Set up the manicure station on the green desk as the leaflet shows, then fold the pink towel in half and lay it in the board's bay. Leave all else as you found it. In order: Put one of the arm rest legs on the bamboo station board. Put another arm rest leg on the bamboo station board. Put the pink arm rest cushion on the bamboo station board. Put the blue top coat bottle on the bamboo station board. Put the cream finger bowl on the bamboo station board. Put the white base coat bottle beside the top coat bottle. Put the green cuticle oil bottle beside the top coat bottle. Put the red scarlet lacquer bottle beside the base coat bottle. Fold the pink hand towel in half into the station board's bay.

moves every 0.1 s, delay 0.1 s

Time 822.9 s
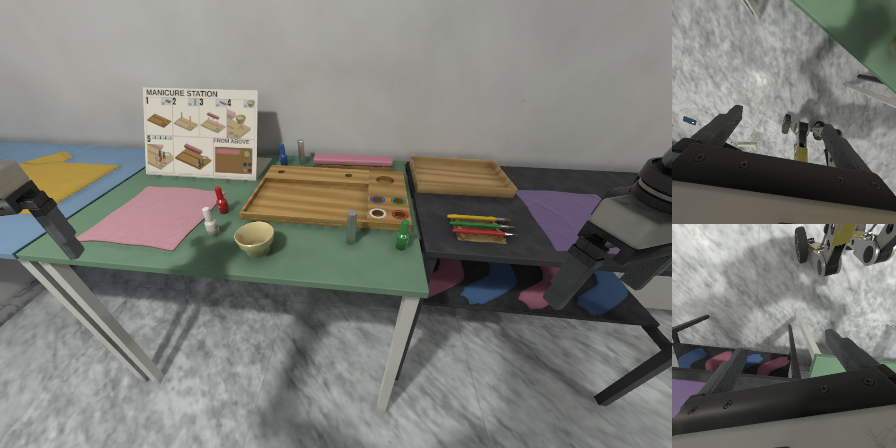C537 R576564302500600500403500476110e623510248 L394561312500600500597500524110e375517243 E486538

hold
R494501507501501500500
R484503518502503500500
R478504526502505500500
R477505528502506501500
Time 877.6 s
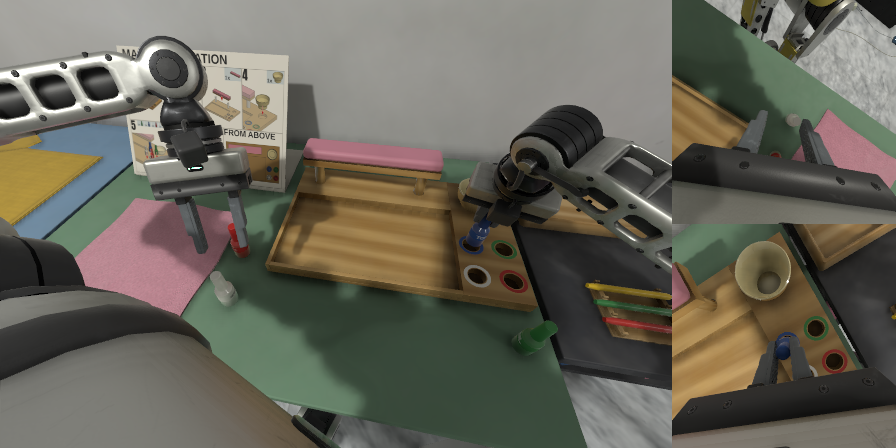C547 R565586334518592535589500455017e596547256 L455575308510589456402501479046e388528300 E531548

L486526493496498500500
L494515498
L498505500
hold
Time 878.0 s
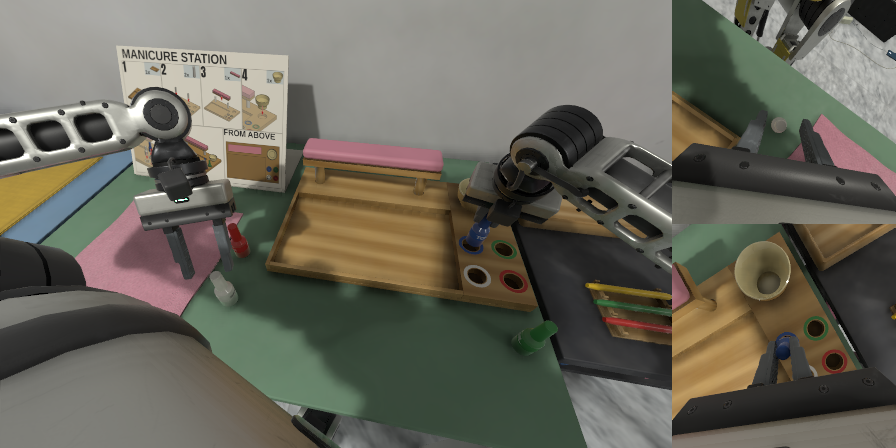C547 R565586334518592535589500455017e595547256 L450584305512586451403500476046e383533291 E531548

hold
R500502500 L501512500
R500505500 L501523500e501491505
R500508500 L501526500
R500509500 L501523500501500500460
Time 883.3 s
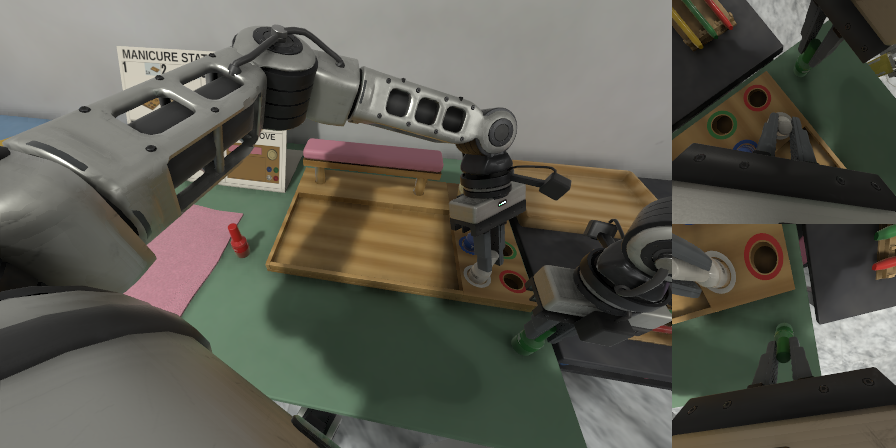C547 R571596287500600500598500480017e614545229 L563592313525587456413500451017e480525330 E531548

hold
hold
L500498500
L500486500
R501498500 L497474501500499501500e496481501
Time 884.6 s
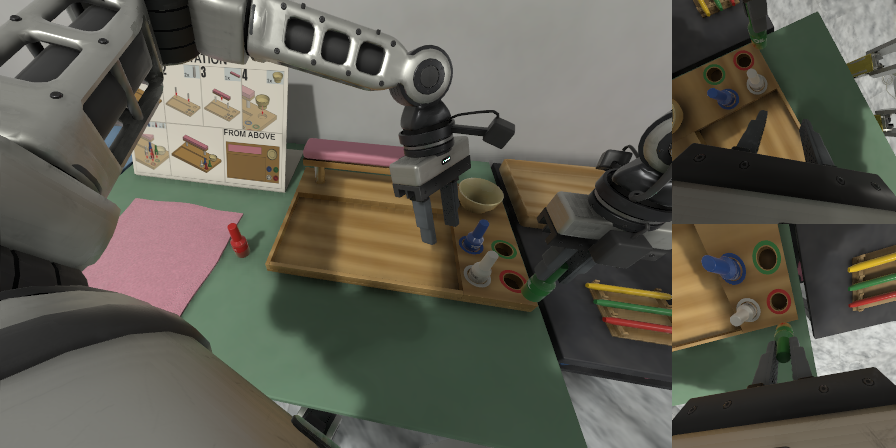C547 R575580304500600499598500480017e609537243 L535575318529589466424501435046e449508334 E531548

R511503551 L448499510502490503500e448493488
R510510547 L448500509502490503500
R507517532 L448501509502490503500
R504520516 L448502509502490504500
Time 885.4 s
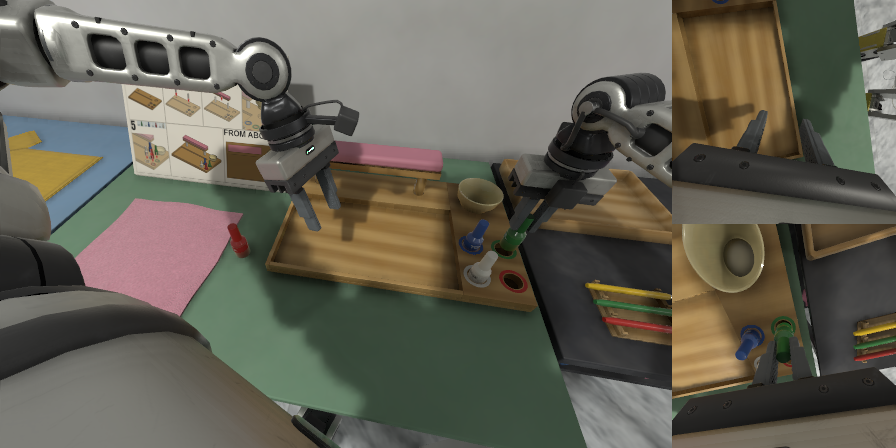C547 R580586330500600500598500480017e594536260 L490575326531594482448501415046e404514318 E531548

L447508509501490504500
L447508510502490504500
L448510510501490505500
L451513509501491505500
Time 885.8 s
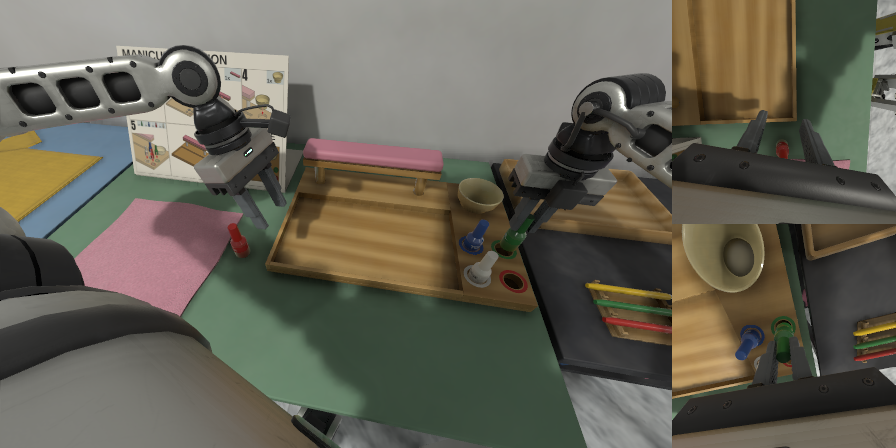C547 R580586330500600500598500480017e595536260 L468578330529595489461501408046e389527301 E531548

L461515507501493504500
L473515505500495503500
L486510503500497502500
hold
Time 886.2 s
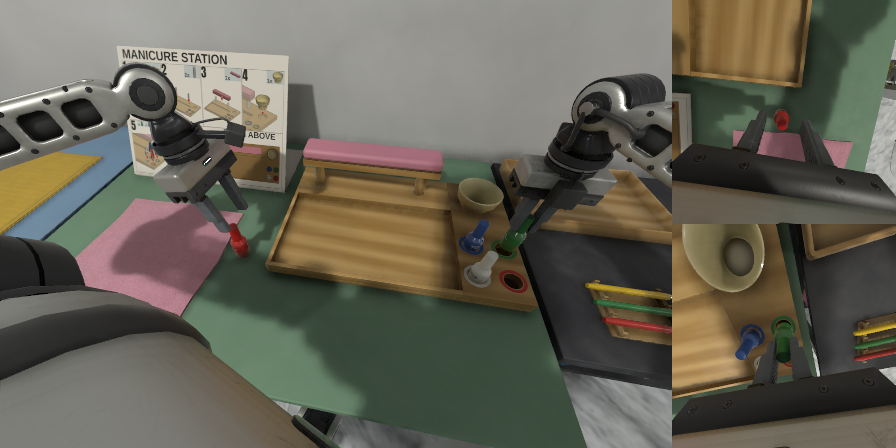C547 R580586330500600500598500480017e595536260 L451584332525596493472500404046e383535289 E531548

hold
hold
R499501500 L500512500
R499504500501500501500 L500523500
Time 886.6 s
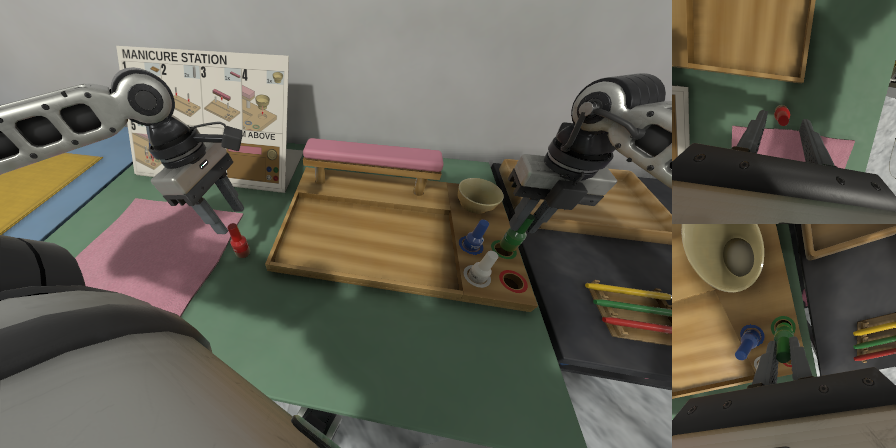C547 R580586330500600500598500480017e595536260 L450585333525597493473500404046e383535289 E531548

R499507501 L500525500
R500508500 L500521500500500499460
R500510500 L500513500500500499460e500496501
R500511500 L500504500500500500460e500494502
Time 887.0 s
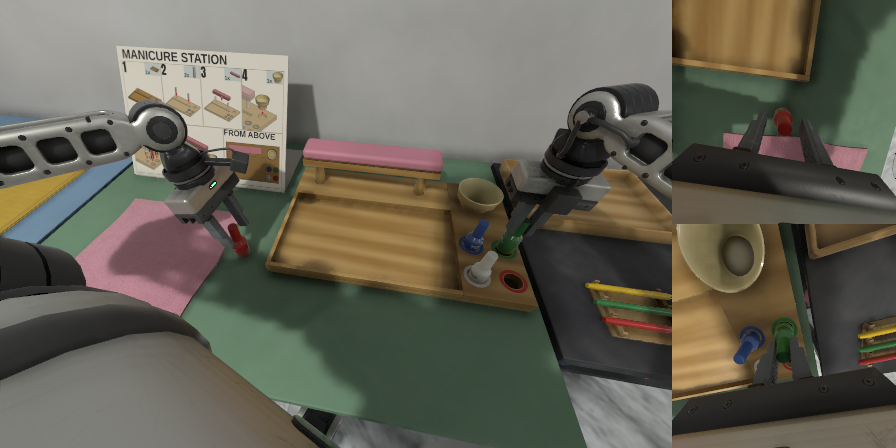C547 R580589330499600500598501480017e595537259 L450595333525597493473500404028e383534289 E531548

R500509500 L500500500500500500483e500499500
R500506500500500500523 Le500502499
hold
R500501500
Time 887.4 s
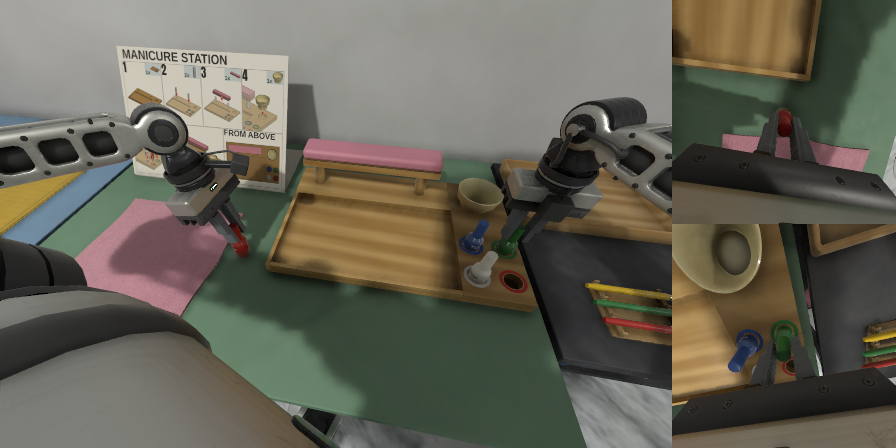C547 R580593330499600500598501480037e594539259 L450596333525596493473500404017e383534289 E531548

hold
R500498500
R500488500
R501477497 L500498500
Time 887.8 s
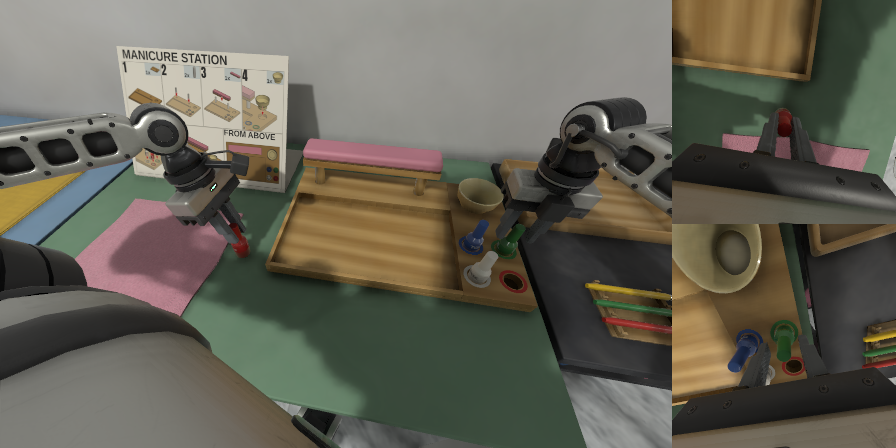C547 R580592330499600500598501480040e594539259 L450596333525597493473500404017e383534289 E531548

R505472485500497500500 L502487499
R508474471500493500500 L506474499
R511478461500491500500 L520468497
R512484456500490500500 L534469495
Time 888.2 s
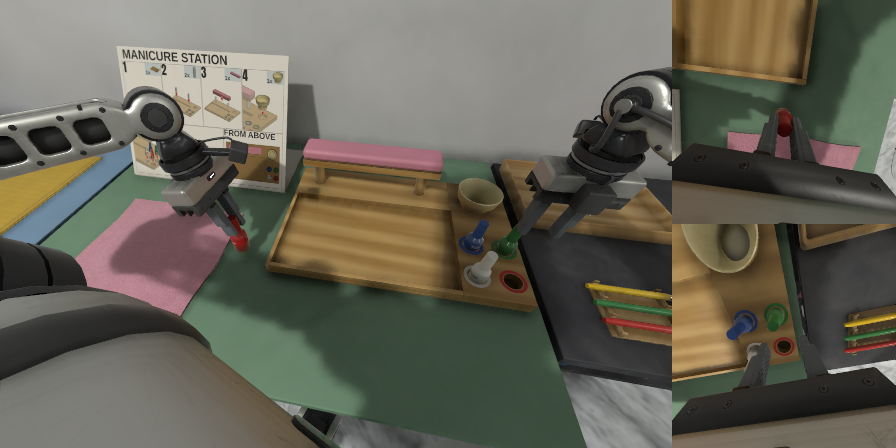C547 R582581322500600501599501486040e601535254 L452588332525596493473500404017e383533289 E531548

R513488453499489500500 L543472493
R514491452499488500500 L547474492
R513492452499488501500 L550476492500500500500
R513493451499489501500 L551478492
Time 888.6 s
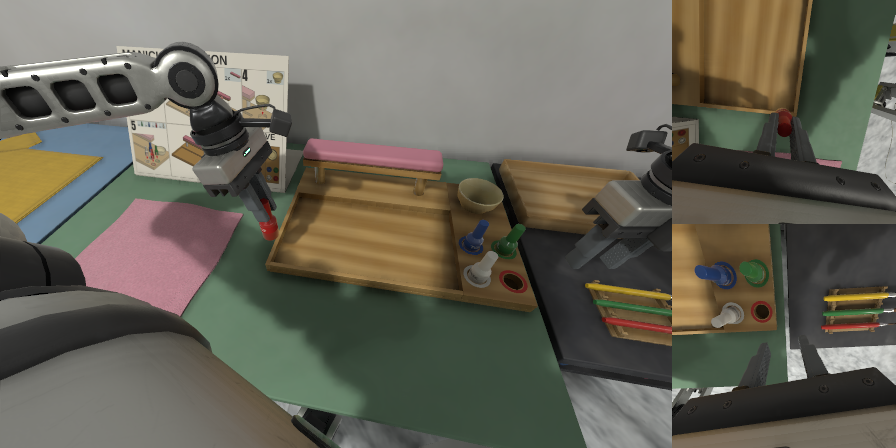C547 R588576302500600501600500503040e613534237 L471576329525597493473500404017e390526303 E531548

R514494451499489500500 L551480491
R513495452499489500500 L552481491e541470532
R513496453499489501500 L552482492e546469528
R513496454500489501500 L552484492e549473524
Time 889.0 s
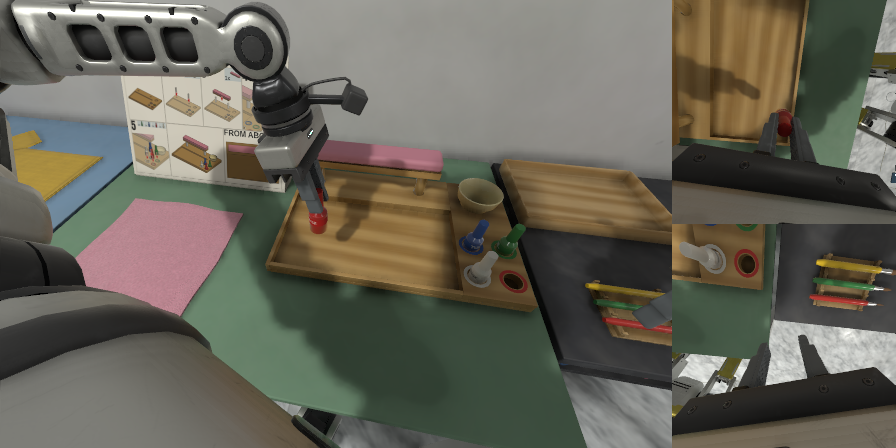C547 R594573281500600501598500519040e619533218 L494568325524597493473500404017e406513319 E531548

R510497462500491500500 L553486491e551477520
R507498473499493500500 L553487492e553479515
R503499486 L554488492
L554490492
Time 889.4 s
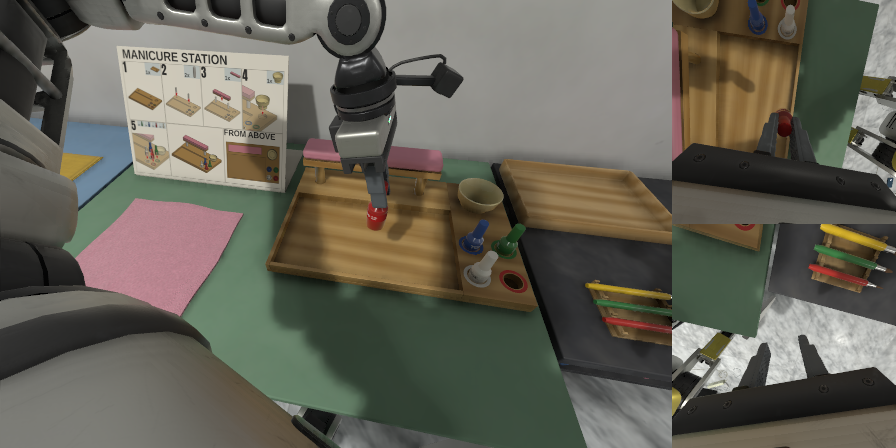C547 R598572267499600500595500531040e621531200 L517562322524597493473500404017e429502328 E531548

L554493492
L554495492e554492500
L555498491e554494496
L554502491e553500493
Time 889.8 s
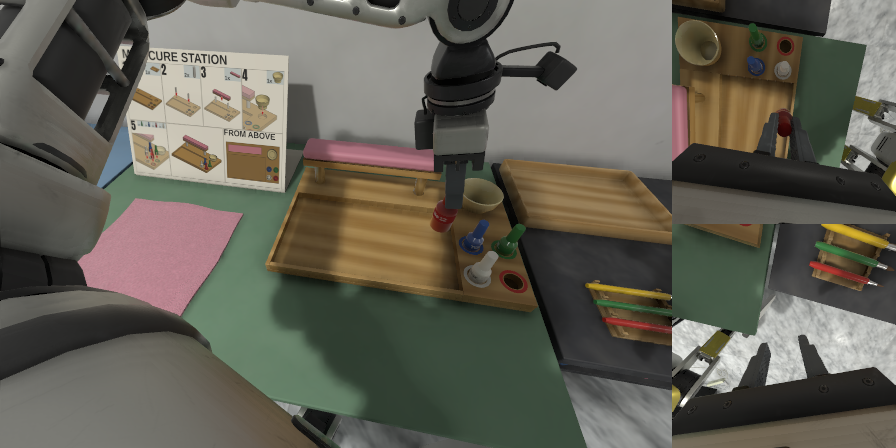C547 R598572266499600500595501531040e621531199 L541559318524597493473500404017e453498330 E531548

R501501500 L553507492e552506491
L552512493e551510488
R500500500 L549521493e548516487
L544530494e543522487
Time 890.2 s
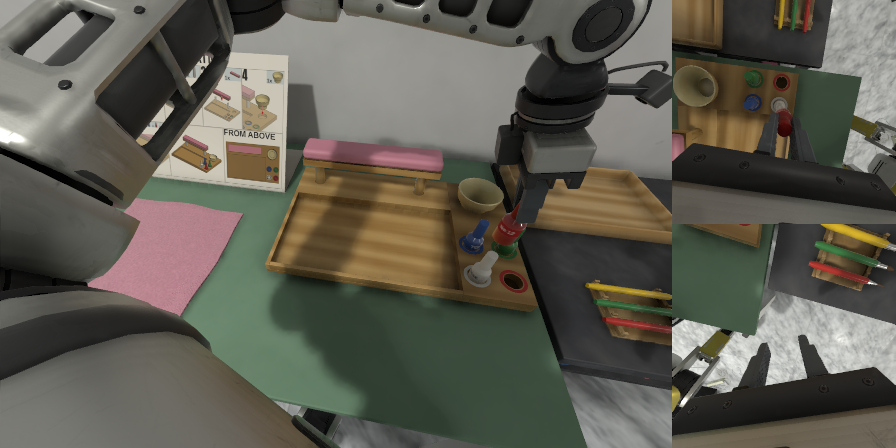C547 R598572266499600500595501531040e621531199 L564562314524597492473499404017e477499326 E531548

L534539497e534524489
L523545499
L512541500
L504533501
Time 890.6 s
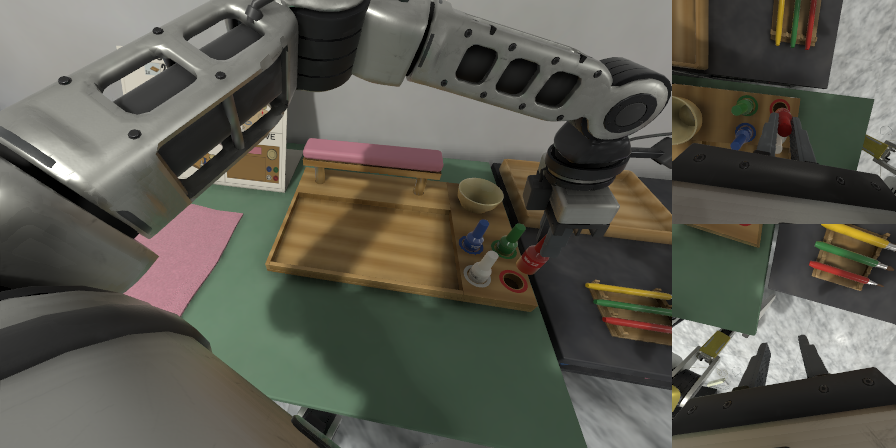C547 R598572266499600500595501531040e621531199 L577579312524597492473499404017e492510321 E531548

L500518502
L499506502
hold
hold
hold
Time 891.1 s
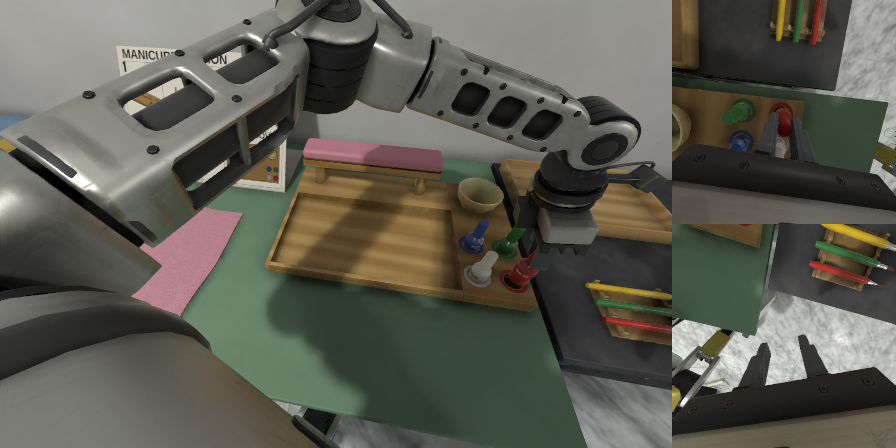C547 R598572266499600500595501531040e621531199 L578586312525597493473500404017e494515321 E531548

hold
L500502501501500500500
L500505501
L500508500
L500510501
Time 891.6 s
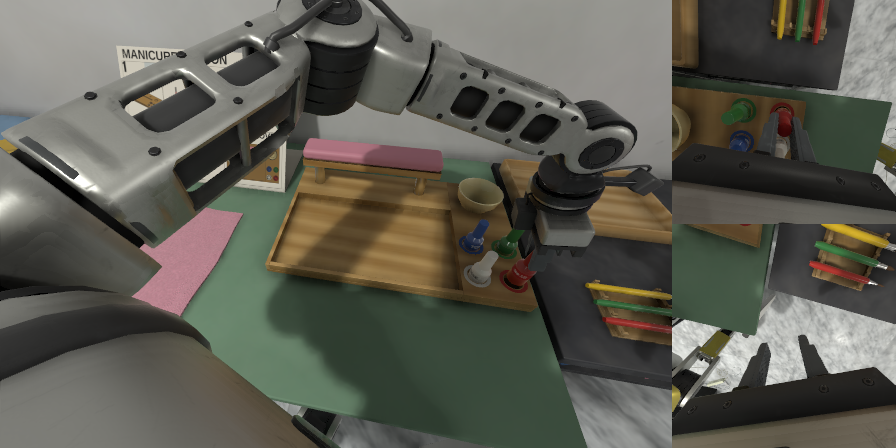C547 R598572266499600500595501531040e621531199 L578588312525597494473501404017e494516321 E531548

L500510501
L500510500
L500509500
L500506500500500500523
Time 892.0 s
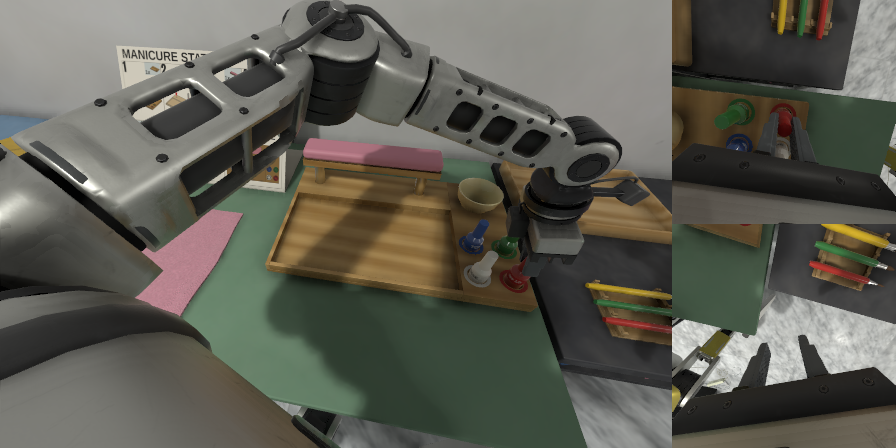C547 R598572266499600500595501531040e621531199 L578592313525597494473501404017e495518321 E531548

L500503500
hold
hold
L500498499
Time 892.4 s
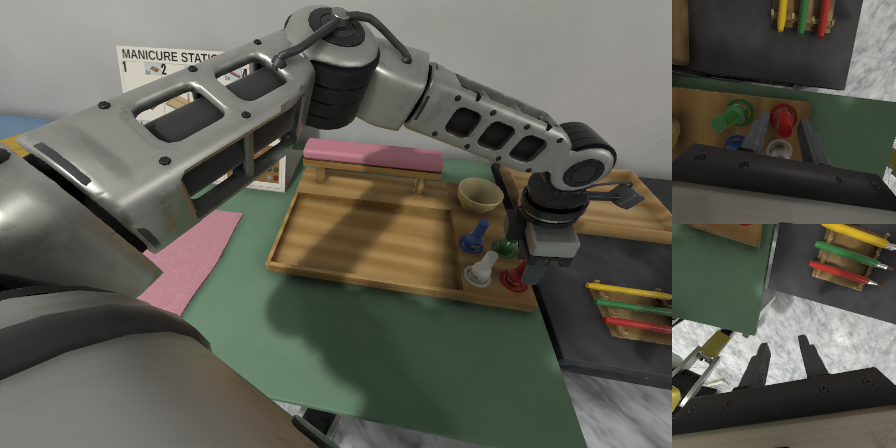C547 R598572266499600500595501531040e621531199 L578593313525597494473501404040e495519321 E531548

L500487499e500489499
L498475501
L486469504
L472471507
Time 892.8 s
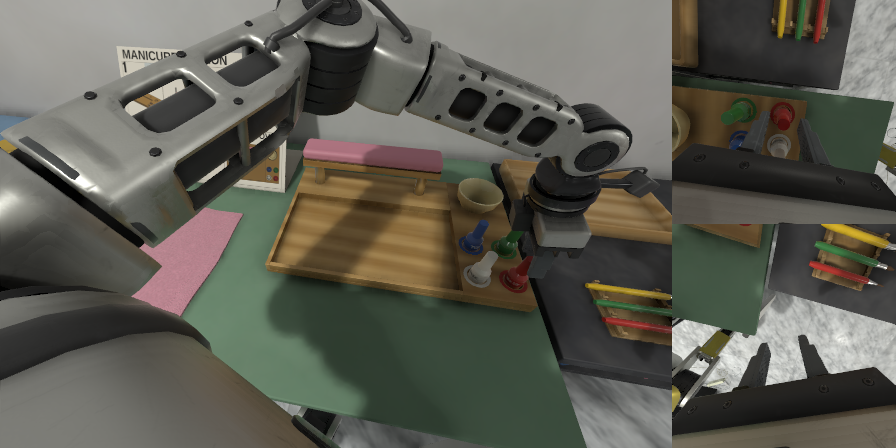C547 R598572266499600500595501531040e621531199 L577586313525597494472501404040e494516321 E531548

L461476510
L455482512500500500500e456480516
L452487513e453483514
L450490513e451489512
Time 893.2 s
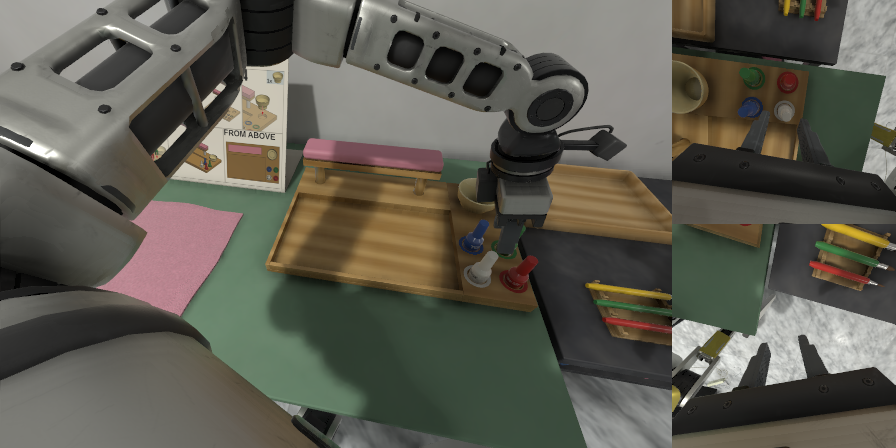C547 R598572266499600500595501531040e621531199 L560576317525597494473502404040e479507328 E531548

L450491513e450492509
L450493514e450495506
L451494513
L452495512
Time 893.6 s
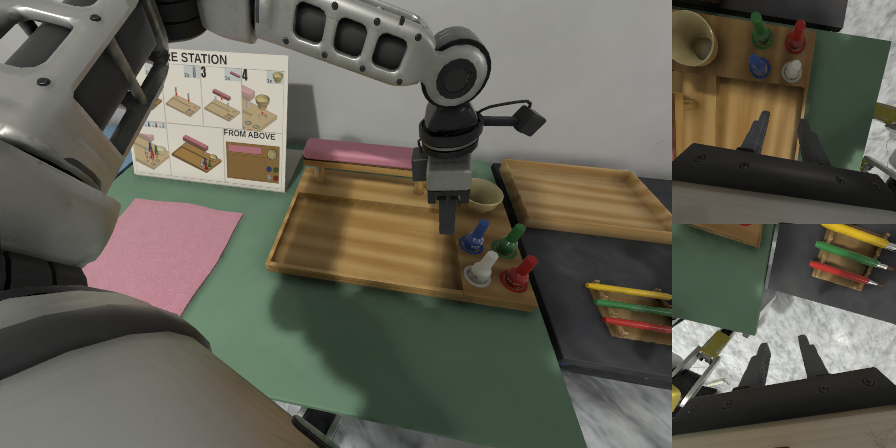C547 R598572266499600500595501531040e621531199 L538573323526596494473501404040e457503332 E531548

L461497510
L472499508
L485500504
hold
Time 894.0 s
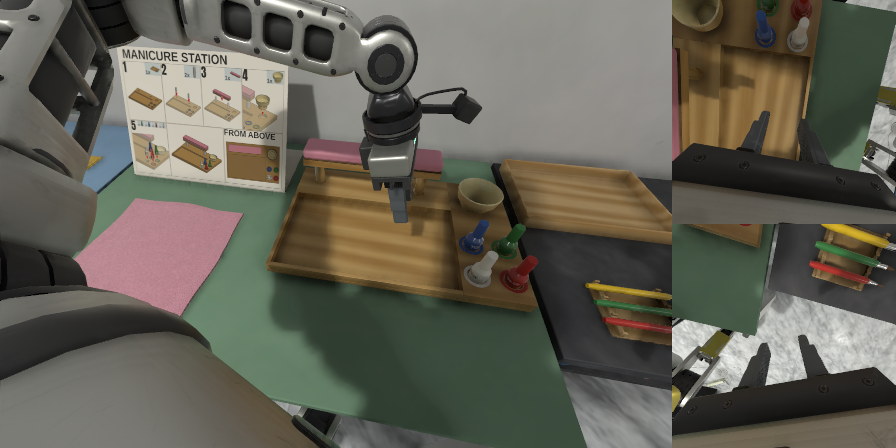C547 R598572266499600500595501531040e621531199 L523571327525597494473501404040e439504331 E531548

L500500500
hold
L500500500
B498500496
B496500488
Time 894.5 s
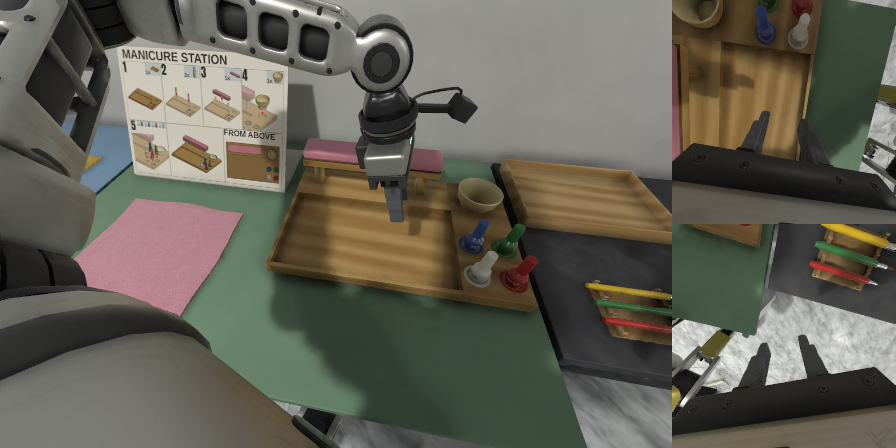C547 R598572266499600500595501531040e621531199 L523571327525597494473501404040e438504331 E531548

B493500478
R501500499 B489500469
B486501461
B484501453
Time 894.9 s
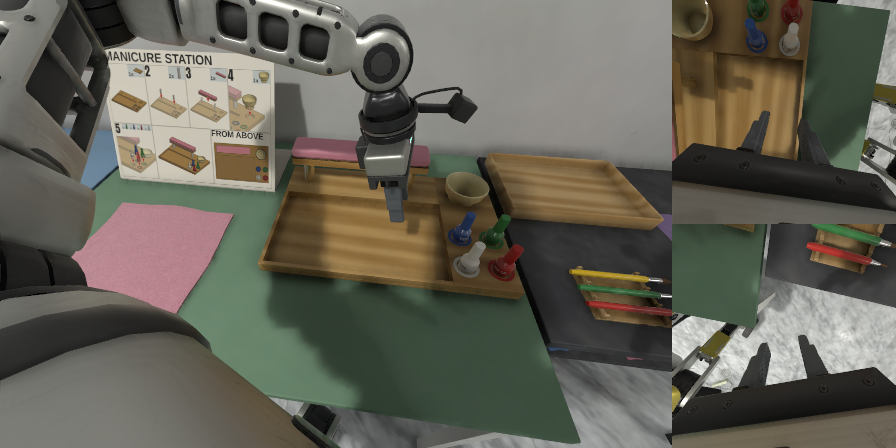C547 R598572266499600500595501531040e621531199 L523572327525597494473501404040e438504331 E531548

L501500500 B482501446
R500500499 B479501439
B477501433
B476501429
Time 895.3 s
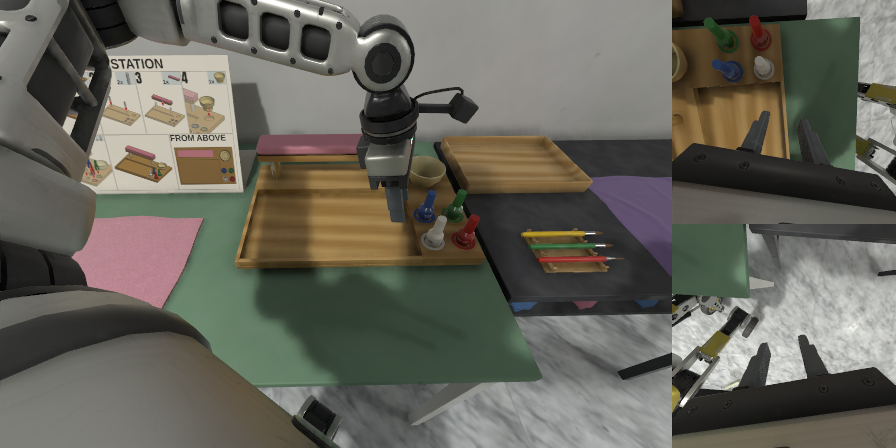C547 R598572266499600500595501531040e621531199 L523572327525597494473501404040e438504331 E531548

B474502425
L500500500 B473502421
B472502419
B472502418
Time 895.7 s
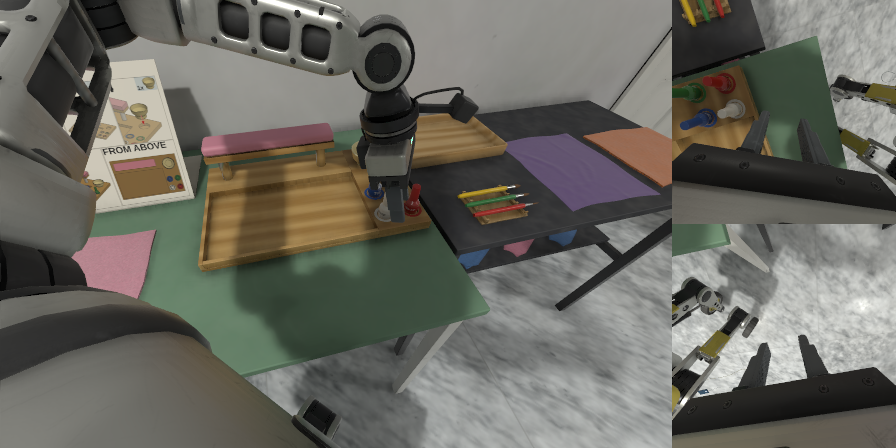C547 R598572266499600500595501531040e621531199 L523572327525597494473501404040e438504331 E531548

R500500500 B472502418
B473502419
B473502422
L500500500 B474502425
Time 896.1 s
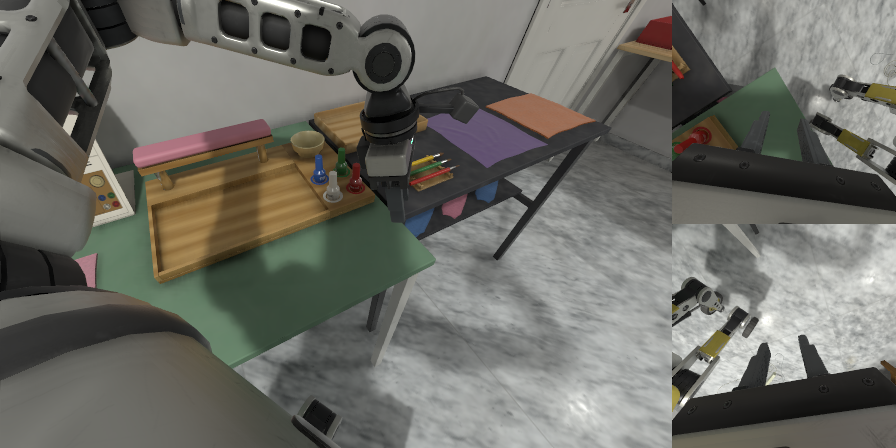C547 R598572266499600500595501531040e621531199 L523571327525597494473501404040e438504331 E531548

B475502428
B477502433
B479501439
B482501445
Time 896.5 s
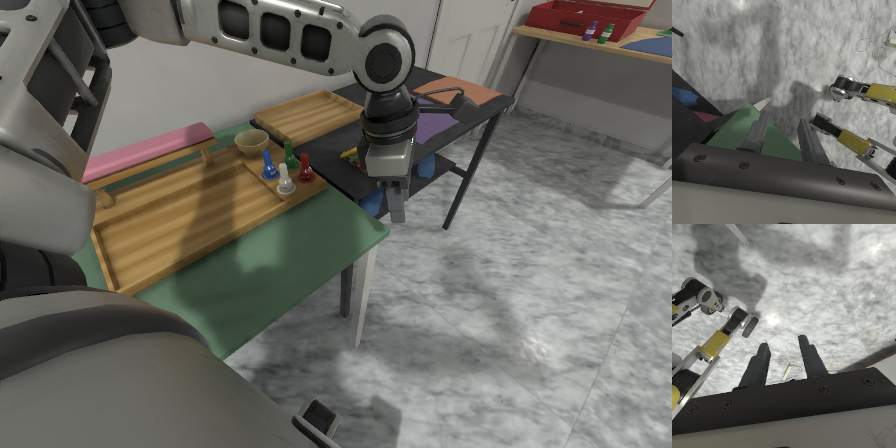C547 R598572266499600500595501531040e621531199 L523571327525597494473501404040e438504331 E531548

B484501452
B487501460
R499500501 L499500501 B489500469
B492500477
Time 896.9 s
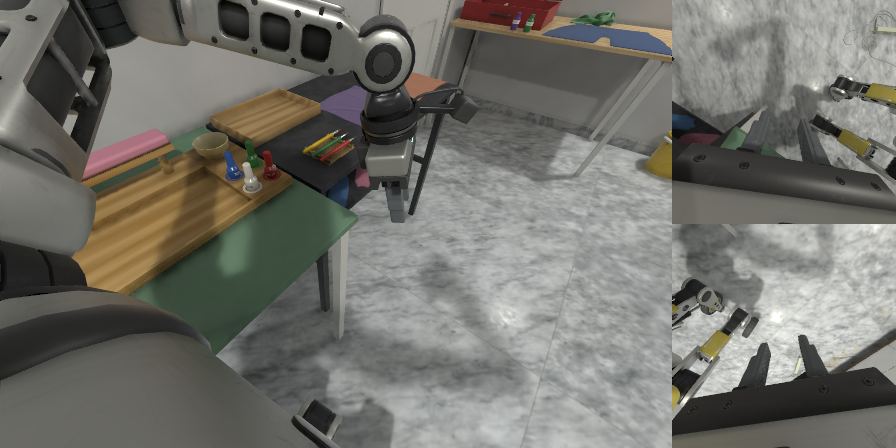C547 R598572266499600500595501531040e621531199 L523571327525597494473501404040e439504331 E531548

B495500486
R500500501 L499500500 B498500496
B495500508
B487500521
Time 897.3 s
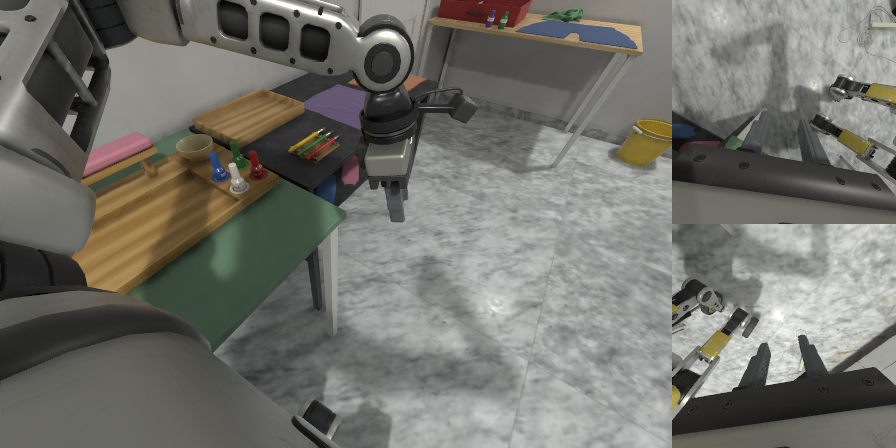C547 R598572266499600500595501531040e621531199 L523571327525597494473501404040e438504331 E531548

B477499534
R499499500 L498499499 B468498546
B461498557
L499500500 B455498565
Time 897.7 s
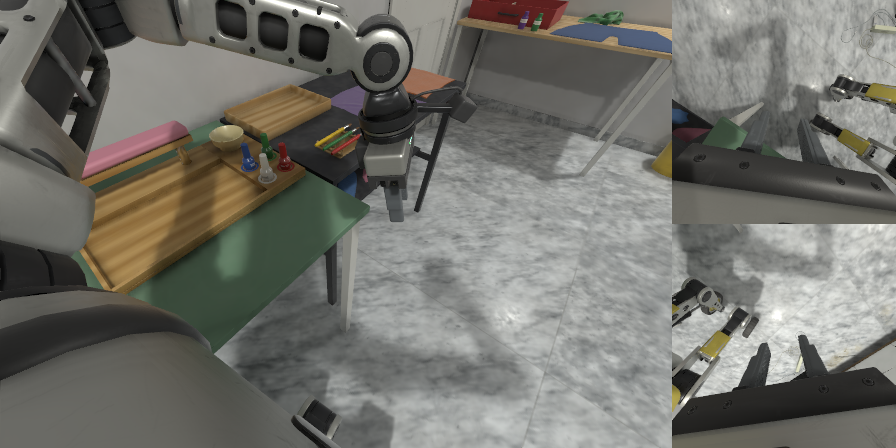C547 R598572266499600500595501531040e621531199 L522571327525597494473501404040e438504331 E531548

R499499500 B452497570
B450497574
B450496575
B452497572
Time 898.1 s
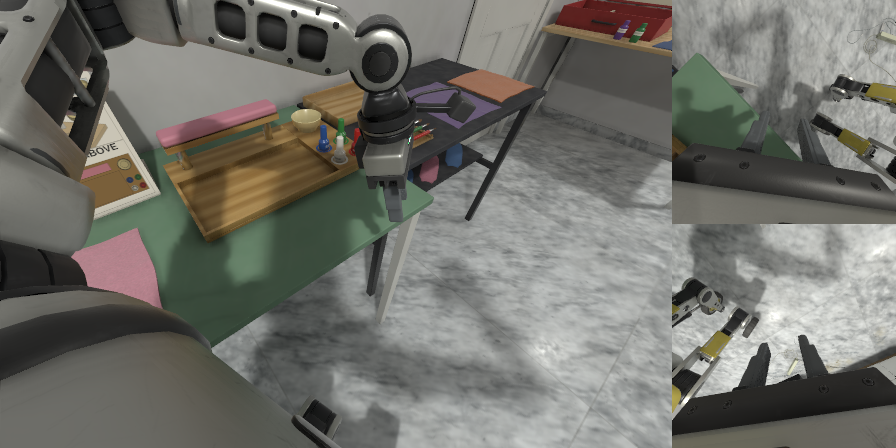C547 R598572267499600500595501531040e621531200 L522571327525597494473501404040e438504331 E531548

B455497567
B460498560
B466498551
B474499539
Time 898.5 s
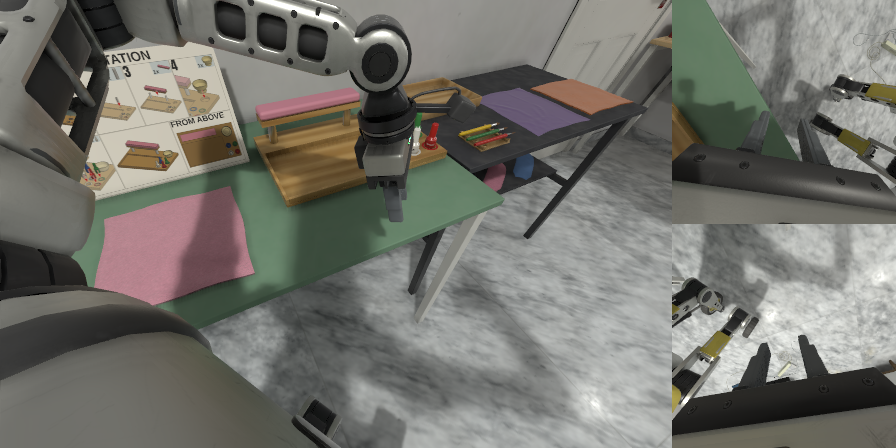C547 R598571267499600500595501531040e621531200 L522571327525597494473501404040e438504331 E531548

R501501500 B482499526
B492500513
R501501499 L502500500 B501500507
B510500513
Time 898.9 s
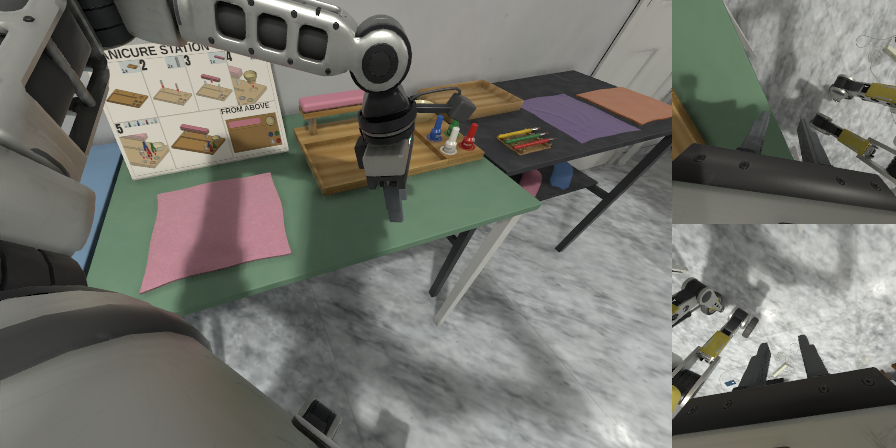C547 R598571267499600500595500531040e621531200 L522571327525597494473501404040e438504332 E531548

B518500525
L499501501 B526501538
R500500502 B533502549
B540503558
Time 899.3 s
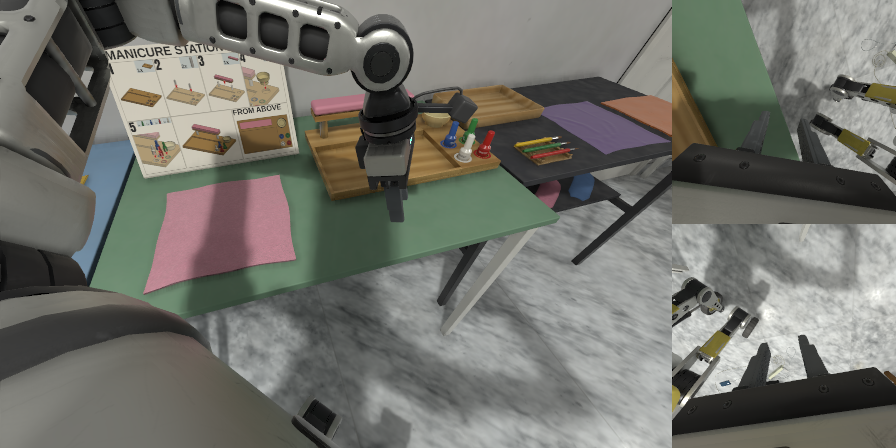C547 R598572266499600500595501531040e621531200 L523571327525597494473501404040e438504332 E531548

B545503566
R500500501 B548503571
L499500501 B551503575
B552504577
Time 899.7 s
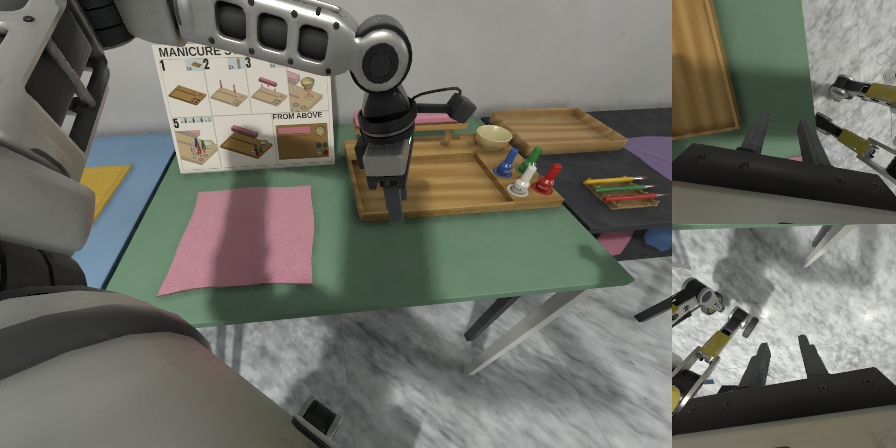C547 R598572267499600500595501531040e621531200 L522571327525597494473501404040e438504331 E531548

R499500501500499500500 B552504577
B550504574
B547503569
R500500499 L500500499 B543502563
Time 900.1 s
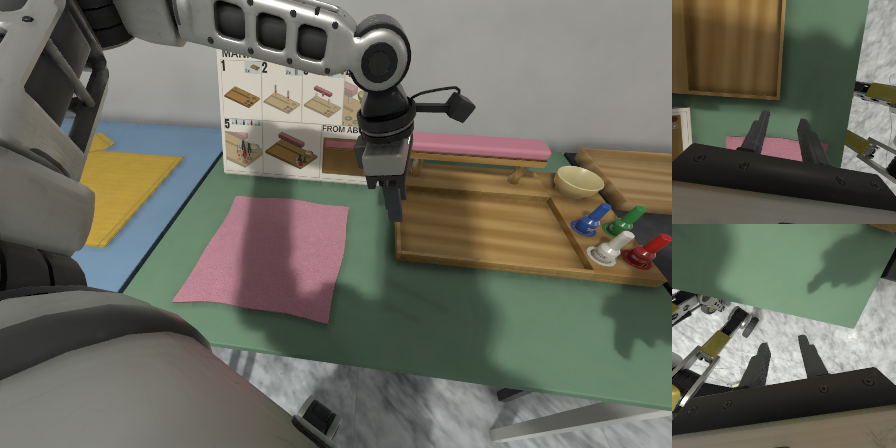C547 R598572267499600500595501532040e621531200 L522571327525597494473501404040e437504331 E531548

B538502555
B531502546
B523501535
R500500499 L500499499e502496499 B515500523
